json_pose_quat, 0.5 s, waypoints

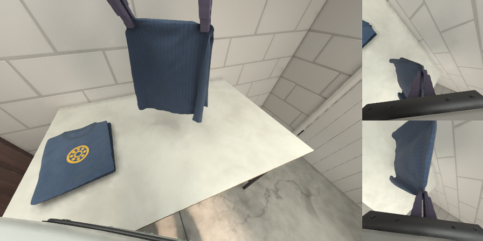R 572 5 492, 61 -10 -79, 78 -11 61, 5. L 607 236 492, 60 -9 -79, 78 -12 61, 7. Base. Head 8 46. Camera 150 11 544, 69 10 -72, 14 -99 0
{"right": {"position": [0.572, 0.005, 0.492], "rotation": [0.249, 0.716, 0.618, 0.209], "gripper": 0.005}, "left": {"position": [0.607, 0.236, 0.492], "rotation": [0.243, 0.716, 0.619, 0.211], "gripper": 0.007}, "base": [0.000, 0.000, 0.000], "head": [0.141, 0.799]}

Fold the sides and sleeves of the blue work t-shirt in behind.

{"right": {"position": [0.572, 0.004, 0.512], "rotation": [0.248, 0.715, 0.619, 0.210]}, "left": {"position": [0.607, 0.236, 0.511], "rotation": [0.245, 0.716, 0.617, 0.215], "gripper": 0.006}, "head": [0.142, 0.799]}
